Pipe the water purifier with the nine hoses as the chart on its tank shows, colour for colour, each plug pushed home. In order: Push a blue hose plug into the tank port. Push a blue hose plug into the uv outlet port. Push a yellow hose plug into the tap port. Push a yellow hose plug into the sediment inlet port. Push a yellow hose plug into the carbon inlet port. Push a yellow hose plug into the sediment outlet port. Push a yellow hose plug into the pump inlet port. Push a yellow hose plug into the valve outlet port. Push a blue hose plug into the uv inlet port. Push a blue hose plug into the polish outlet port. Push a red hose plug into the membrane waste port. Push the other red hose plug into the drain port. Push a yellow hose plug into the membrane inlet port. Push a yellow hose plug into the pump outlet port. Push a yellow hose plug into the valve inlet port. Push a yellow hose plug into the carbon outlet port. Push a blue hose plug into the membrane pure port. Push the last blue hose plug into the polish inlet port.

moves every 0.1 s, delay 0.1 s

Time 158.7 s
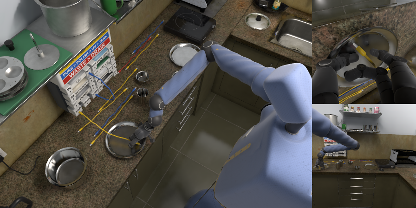C557 R464873426451587492435457438008t500472664i515531677m485474619e575775517

Rt500507500
Rt500507500
hold
Rt500503499
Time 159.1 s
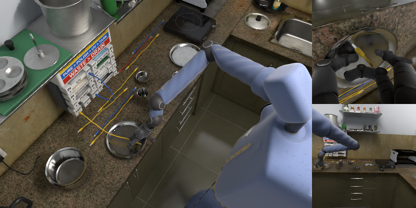C557 R464873426451587492435457438008t500477663i515540678m485474619e575776517

Rt500503499
R500498498
R500494499
R500487499501500500500
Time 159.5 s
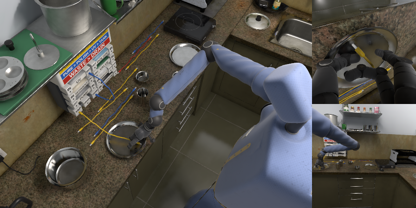C557 R464873426451587492435457438005t500480662i515540678m485474619e576775517

R500477499503497500500
R500468497505494499500
R500464496509488497500e476467500
R500465496514483495500
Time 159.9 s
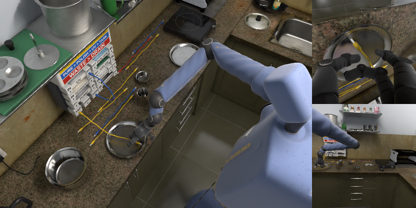C557 R464863426452587493438461432005t500480662i515540678m485474619e570767518

R500471496517480494500
R501479496517479493500
R501484496516478492500
R501488496515478491500e466470484
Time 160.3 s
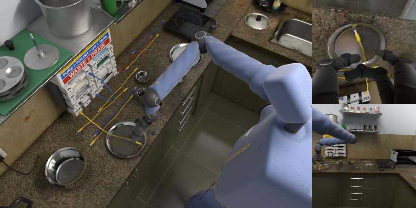C557 R465853425459591500460482410005t500480662i515540678m485474619e556753513

R501491496515478491500e462456482
R501492496515478491500e461453478
R501493496514477491500e463449475
R501495496513477490500e467454476
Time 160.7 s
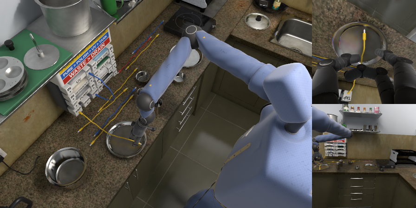C557 R465850424469595508490506401005t500480662i515540678m485474619e540735505

R501494497513477490500e467453472
R502496496512477489500e468462469
R501496496511477488500e473473471
R501498496510478488500e474473468
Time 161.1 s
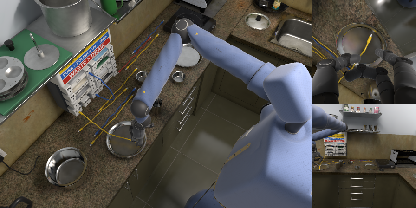C557 R466848423478596517526522406005t500480662i515540678m485474619e528718493

R501497496510477488500e474467465
R501498496510477488500e477476467
R501497496509477487500e480486470
R502500496508478486500e482492472
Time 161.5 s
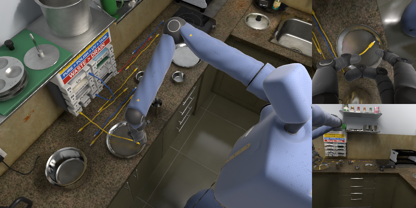C557 R467848421488596525559527424005t500480662i515540678m485474619e518708479

R500500496507478486500
R501502496507478486500
R501503495507477486500e482494468
R501503495506477485500e480483458
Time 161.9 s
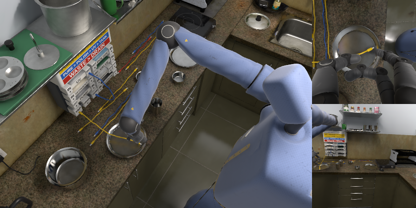C557 R467849421498595532585518451004t500480662i515540678m485474619e511705467

R501504495505478484500e481485457
R501505496505479484500e483495461
R501508496504479484500
R501509497503478483500
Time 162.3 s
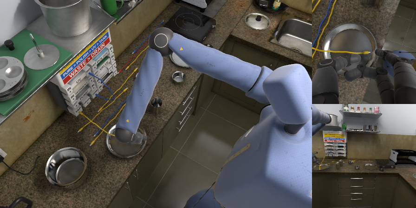C557 R468852419508591540598500482004t500480662i515540678m485474619e504701451

R501511496503479483500
R501512496503479483500
R501513495502480482500
R502515495501480482500e489523471
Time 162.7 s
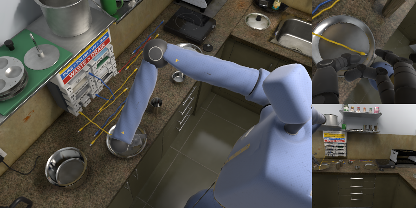C557 R468857419517587547596475512004t500480662i515540678m485474619e498706437

R502515497501483484500e491526476
R501514497500485486500
R501512498500488488500
R501510498500490491500
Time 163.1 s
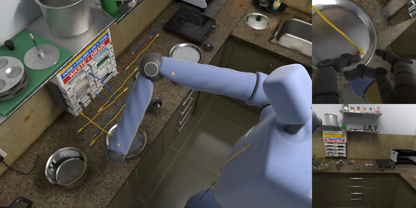C557 R469863418524582552582454534004t500480662i515540678m485474619e495714428

R501507498500493494500
R501504499500496496500
hold
hold
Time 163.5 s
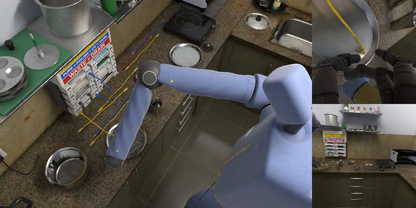C557 R469866417527580554574447541004t500480662i515540678m485474619e494717424

R501499500500500500500
hold
Rt500505502i500489500
Rt500512504
Rt500510504
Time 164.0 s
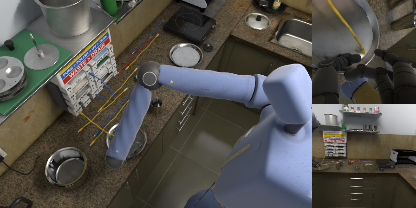C557 R469867417527579554574447541000t500485665i515532678m485474619e494717424

Rt500506503i500496500
Rt500501503
hold
hold
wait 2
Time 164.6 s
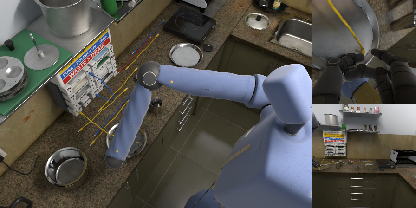C557 R469866417527580554574447541000t500490669i515529678m485474619e494717424

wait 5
R502503502499498502500
R504507503499496504500
R503511504499496505500
R501512505499497504500
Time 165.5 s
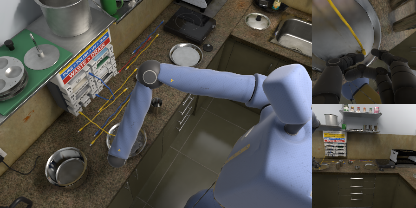C557 R470870418521581555575451544000t500490669i515529678m485474619e495717426

R500510504
R500506502499499501500
R500503500
hold
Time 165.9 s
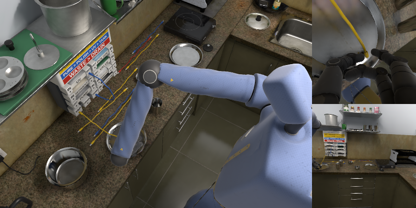C557 R469873420519582554575453546000t500490669i515529678m485474619e495718428

hold
hold
Ri500484498
hold
Ri500484497
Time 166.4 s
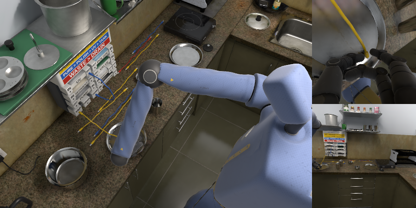C557 R469873420519582554575453546000t500490669i515518677m485474619e495718428

Rt500501499i500484496
Rt500503496i500483496
Rt500503496i500483495
Rt500504496i500481492
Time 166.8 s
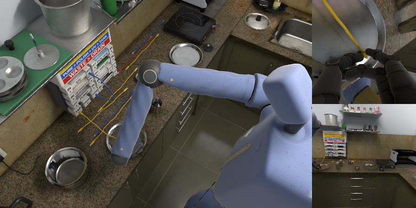C557 R469873420519582554575453546000t500488668i515511677m485474619e495718428

Rt500506495i500478489
Rt500510494
Rt500514492i500479489
hold
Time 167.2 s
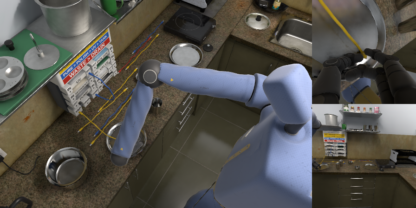C557 R469873420519582554575453546000t500487667i515509677m485474619e495718428

hold
R498493499500501501500t500507501i500491494
R496487500500503503500t500511499i500488493
R492482501500506507500t500515496i500484491
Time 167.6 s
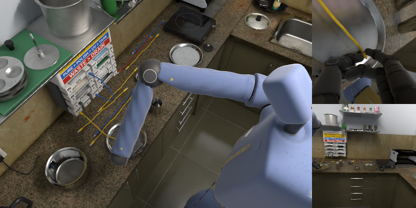C557 R468871420518583553577454545000t500490669i515512677m485474619e495717429

R489479503499509510500t500516492i500478489
R486476505498514514500t500513492i500478489
R486477506497517518500t500509494
R485479506496519519500
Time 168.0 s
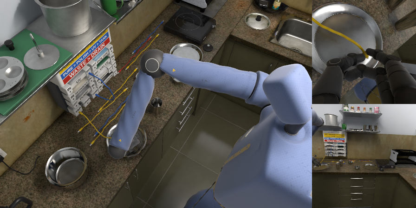C557 R462862422511587549591472530000t500492669i515514678m485474619e498709439

R485479507495520519500e514484536
R486481507494520519500e515487536
R486482506494520518500e516490536
R486483507493521518500e516494535
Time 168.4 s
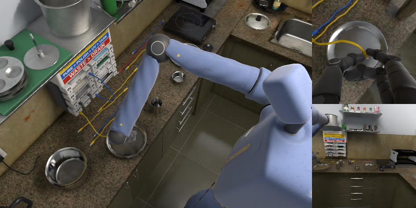C557 R456854425500592540600499502000t500492668i515513677m485474619e505703454

R486484506492521517500
R487484507492521516500
R487485506491521516500
R487485506490521516500
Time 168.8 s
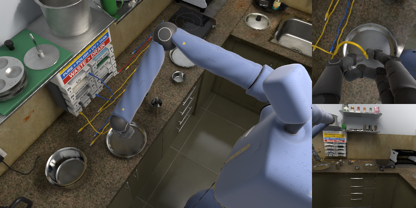C557 R449848428488594531593521470000t500492668i515513677m485474619e512701468

R487486507490522515500
R486486507489522514500
R486486506488521514500
R487487506488521513500e523506532
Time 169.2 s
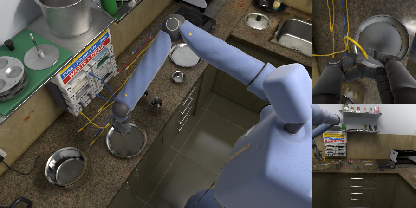C557 R443842431477595521573531439000t500492668i515513677m485474619e521703483

R488487506487521513500
R487487506487521512500
R487487507486521512500
R487487506485521512500
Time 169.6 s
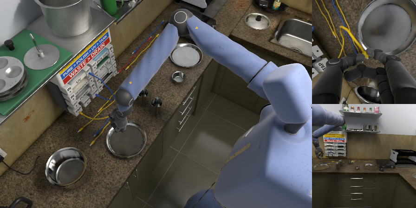C557 R437837434466593512544528415000t500492668i515513677m485474619e531706495

R488488507484521511500
R487487506484520510500e526519527
R487488506483520509500e524519524
R487488506482520509500e526519524
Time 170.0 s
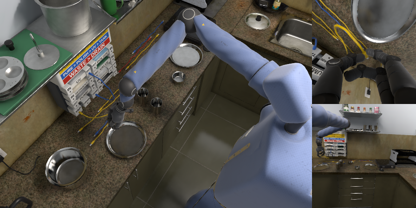C557 R432832437455589503513510401000t500492668i515513677m485474619e541713505

R486488507482520509500e526524523
R486488507481519508500e526526522
R486488507481518508500e525525521
R485487507480518507500
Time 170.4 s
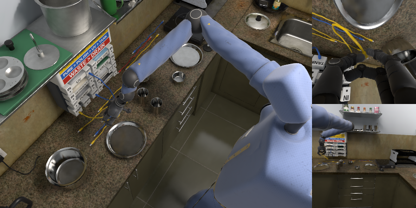C557 R425827440445583494485483403000t500492668i515513677m485474619e551721514

R485487507480518507500
R485488508479518506500
R485489507478517506500
R484488508478516505500e520527510
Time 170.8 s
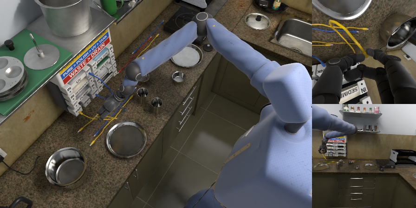C557 R418822444436575485464453420000t500492668i515513677m485474619e560732519

R483488509477516505500e517526507
R482487509477515504500
R482488509477515504500
R479487511476515504500
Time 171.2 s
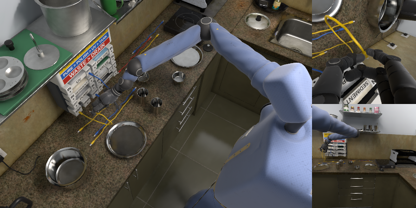C557 R410817449428565478451429450000t500492668i515513677m485474619e566742522

R479489510477513503500
R479490511479511502500e505523498
R479491511481509502500e502519497
R480492510485507502500
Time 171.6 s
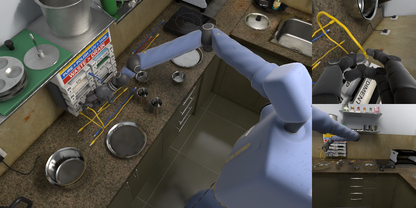C557 R401813454422555471447417483000t500492668i515513677m485474619e568751521

R481494510489505501500
R485495507494503501500
R490498504497502501500
R496499501
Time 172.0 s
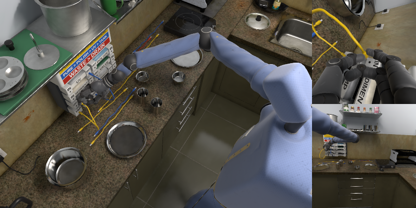C557 R395812458420551469448415495000t500492668i515513677m485474619e567755520

hold
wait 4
R500498498
hold
R500498498
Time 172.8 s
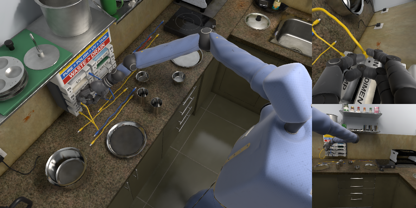C557 R394811458419551469448415495000t500491668i515513677m485474619e567755519

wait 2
R498499500501500501500
R495500503502501502500
R492500505503502503500
R492500505503502504500
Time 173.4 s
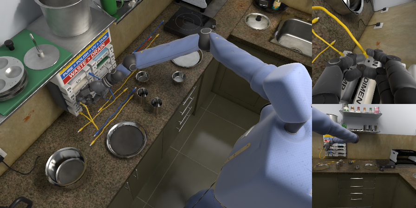C557 R393812459418550471449414494000t500491668i515513677m485474619e566756519

R494500503
R496500500e496499498
R497499499e496498498
R497499499
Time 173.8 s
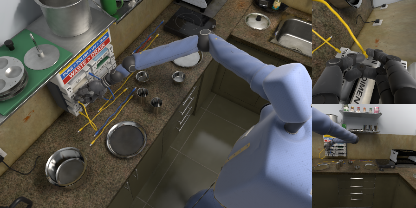C557 R390812461417548473452413493000t500491668i515513677m485474619e565756518

R498499499
R498499499
hold
R500498499
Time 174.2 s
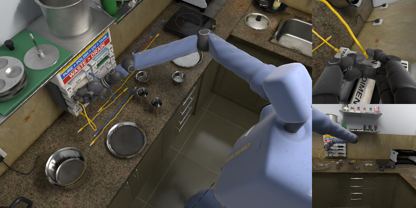C557 R389812461416548473452413493000t500491668i515513677m485474619e565756518

hold
hold
hold
hold
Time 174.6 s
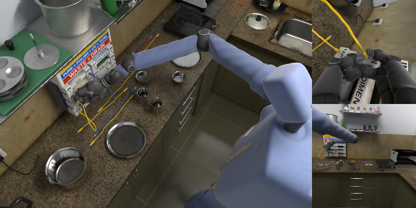C557 R389812461416548473452413493000t500491668i515513677m485474619e565756518

R499498499
R497498500
R496498501
R495499502
R494499503
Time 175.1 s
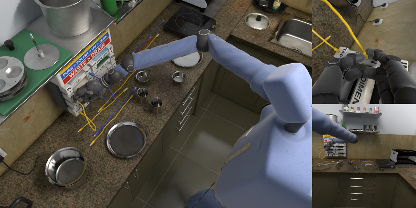C557 R388812462417548473452413493000t500491668i515513677m485474619e564756517

R494499503
hold
hold
hold
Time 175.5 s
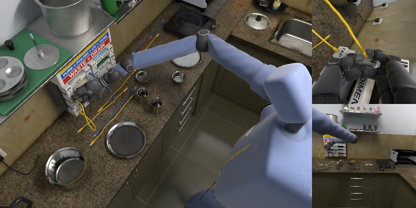C557 R387812462417548473452413493000t500491668i515512677m485474619e563756517

hold
Rt500484503i500512500
Rt500485500i500511499
Rt500487499i500511498
Rt500497499i500511501
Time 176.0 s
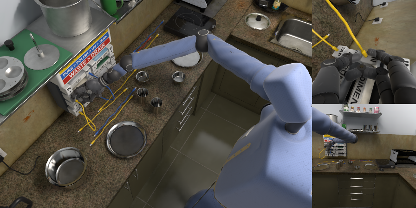C557 R386812463417548473452413493000t500477668i515521675m485474619e563756517

Rt500504500i500505502
Rt500506501i500501503
Rt500505501
hold
